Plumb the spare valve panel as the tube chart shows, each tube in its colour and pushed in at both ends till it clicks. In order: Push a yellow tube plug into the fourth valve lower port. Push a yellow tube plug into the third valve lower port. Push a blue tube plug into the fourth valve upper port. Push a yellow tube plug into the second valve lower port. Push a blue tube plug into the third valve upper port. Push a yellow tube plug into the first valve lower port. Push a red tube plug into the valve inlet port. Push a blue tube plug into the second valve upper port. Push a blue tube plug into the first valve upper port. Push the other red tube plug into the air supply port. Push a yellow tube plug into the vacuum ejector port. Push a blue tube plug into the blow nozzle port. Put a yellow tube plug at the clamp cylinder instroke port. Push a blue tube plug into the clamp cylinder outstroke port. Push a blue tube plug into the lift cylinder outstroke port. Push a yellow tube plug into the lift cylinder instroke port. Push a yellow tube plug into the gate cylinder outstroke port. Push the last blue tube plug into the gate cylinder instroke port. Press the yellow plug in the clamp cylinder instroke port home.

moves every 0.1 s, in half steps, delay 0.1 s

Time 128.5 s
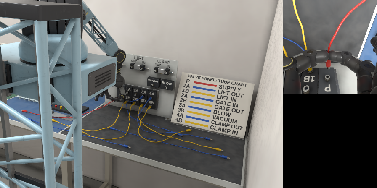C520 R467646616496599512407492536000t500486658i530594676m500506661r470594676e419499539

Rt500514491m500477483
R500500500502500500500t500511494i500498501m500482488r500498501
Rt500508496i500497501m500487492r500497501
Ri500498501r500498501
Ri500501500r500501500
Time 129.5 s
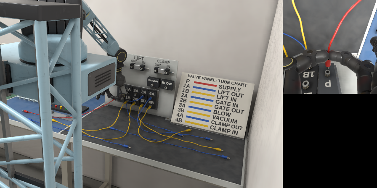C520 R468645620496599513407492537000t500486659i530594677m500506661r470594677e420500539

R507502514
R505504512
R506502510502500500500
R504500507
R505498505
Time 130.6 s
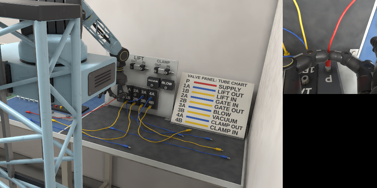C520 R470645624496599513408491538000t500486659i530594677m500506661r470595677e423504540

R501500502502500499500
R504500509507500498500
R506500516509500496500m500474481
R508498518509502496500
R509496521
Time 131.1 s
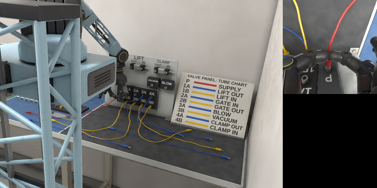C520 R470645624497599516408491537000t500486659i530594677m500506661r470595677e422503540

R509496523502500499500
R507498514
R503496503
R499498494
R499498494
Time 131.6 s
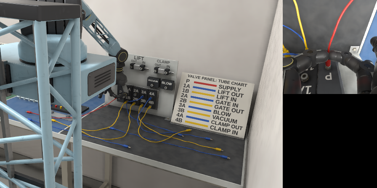C520 R470645625498598518408491538000t500486659i530594677m500506662r470595677e422503540

R499498494t500515491m500476483r500499500
Rt500516490m500475482
Rt500516489m500474480
Rt500517489
Rt500516489i500501499m500475481r500501499
Rt500510493i500510495m500484487r500510495
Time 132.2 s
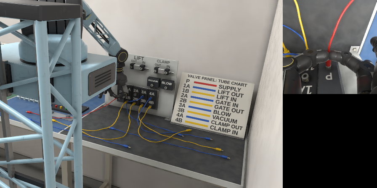C520 R471645625498598518408491537000t500487659i530594677m500506662r470594677e422502540

R499500498t500499497i500520489m500502495r500520489
Rt500491500i500526483m500513498r500519489
Rt500490501i500521485m500515499r500516489
Rt500492500r500514489
Rm500505501
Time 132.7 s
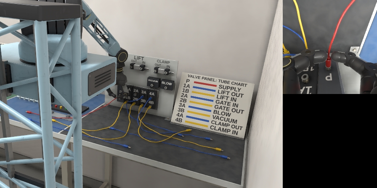C520 R470645625498598518408491537011t500481658i530620661m500516659r470615665e422502540

Rt500499499m500501500
hold
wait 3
R500496498
R495484486500498500500
R490468473500490500500
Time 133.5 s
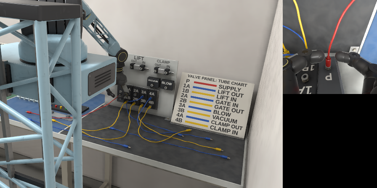C520 R470645624498598518408491538020t500477657i530625657m500521660r470625657e421502540

R484454457502474499500
R485450445502460499500e514408487
R492464432502450499500e556396489
R504480425502444500500e591402491
R514498419502444500500e596424493
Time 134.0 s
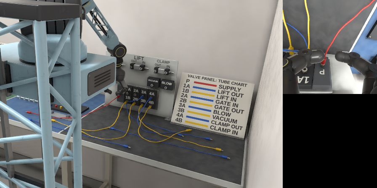C520 R467635613494598519401492513020t500477657i530625657m500521660r470625657e424483537

R518508418504446501500e590448495
R521516414501446502500e587468497
R525518413501446502500e590474495
R528522412501444502500e592482494
R529522408503442503500e592490494
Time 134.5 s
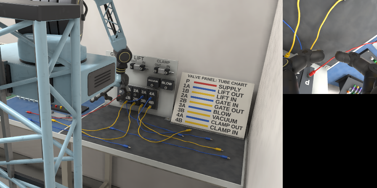C520 R471637592485597517407492465020t500477657i530625657m500521660r470625657e448469535

R526526410503440505500e586500494
R525530415501440504500e577510496
R521542429501442504500
R516554444501442504500
R511556464501450504500
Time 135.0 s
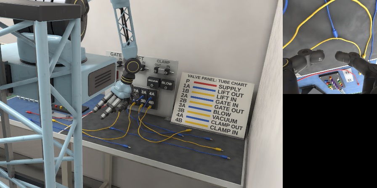C520 R477644570475596509437491423020t500477657i530625657m500521660r470625657e469469534

R507548481500462502500
R502532492500478500500
R500516498500490500500
hold
hold
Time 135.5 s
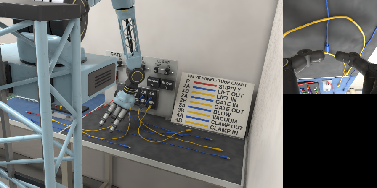C520 R478655565472596502463491408020t500477657i530625657m500521660r470625657e473479536

hold
R493522502500498500500t500503500m500497500
R489546503500496500500t500503499i500499501m500495498r500498502
R489558503500494500500t500501500i500499500m500499500r500500501
R493552504t500501500m500497499
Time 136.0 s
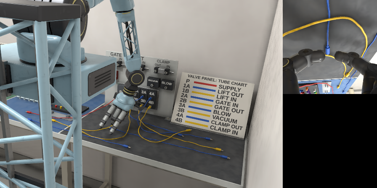C520 R477659565471596501464490407016t500479657i530625657m500518660r470625657e473483537

R496540501t500505498i500497502m500492496r500497503
R498528500t500499500i500503497m500500501r500501499
Rt500500501i500503497
R500506500t500498502i500504497
Ri500504496r500501499
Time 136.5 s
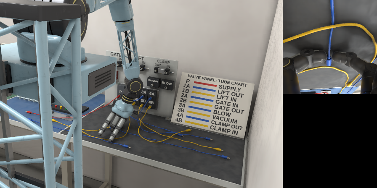C520 R476668566471596500466490407010t500482656i530619662m500516659r470624658e473491539

Rt500497503i500505495
Rt500499503i500506494m500498500
R500504498t500503502i500505495m500495500
R500502498i500505496
R499502498500500500500t500503502m500495500
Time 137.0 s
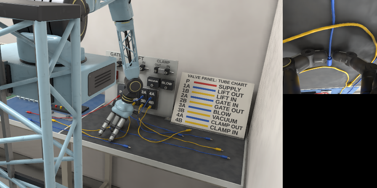C520 R476668566472596501466491407007t500484657i530621661m500514660r470625657e473491539

Rt500503501m500495500
Rt500503501m500495500
R499504496t500503501m500495500
Rt500504501m500495500
Rt500501499i500501499m500496497
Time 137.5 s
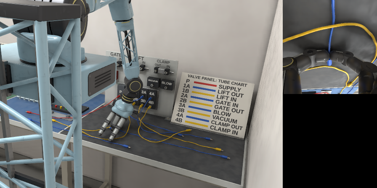C520 R476667567472596501466491406000t500487658i530623658m500509661r470625657e473490539

R506502493t500508495i500498501m500486491r500495504
R515500489t500513492i500494505m500478485r500493506
R530496487t500515491i500492506m500476483r500493506
R543492484i500492506r500492506
R547486483i500493505m500476483r500492506
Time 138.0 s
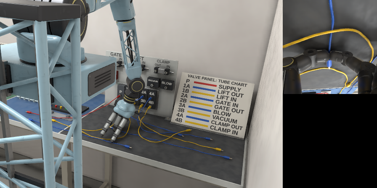C520 R480667565472596500465490407000t500487658i530615665m500507661r470618663e475490539

R547476485t500515490i500495503r500492506
R533452490i500498501r500492505e522456485
R520434493t500514491i500501499m500477484r500492505e508440483
R509450496t500511494i500502499m500482489r500492505e499452487
R502480499t500508496m500486492r500492505
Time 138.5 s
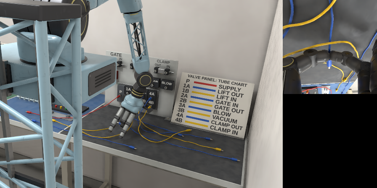C520 R488656562472596501465491407000t500487658i530603673m500507661r470605671e480482536

Rt500510494m500484489r500495503
Rt500508495m500487492r500498501
Ri500502499
hold
R500500502500502500500
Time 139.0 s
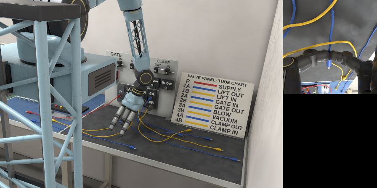C520 R488655562472596501466491407000t500487658i530606671m500507661r470600675e480480535

R500494510500514498500
R499486520500528498500
R496480532501544496500t500509495m500486491
R496476540501554494500t500510494m500484489
R495474546499560494500t500512493m500481488
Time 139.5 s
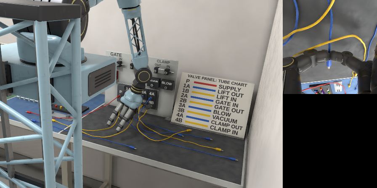C520 R488653567475597507445492417000t500487658i530606672m500507661r470600675e478477535

R495474546499562494500t500513492m500479486
R495474546499562494500t500514491m500477484
R497474547499560494500t500516490m500475482
R497474547497560495500
R495474546497560495500
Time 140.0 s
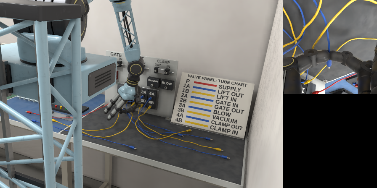C520 R487646579487598517410495458000t500488658i530606672m500507661r470600675e467472535

R493474546497558495500
R495476544497556495500
R497478545495554495500t500516489
R497482545495554497500
R501484554497552497500
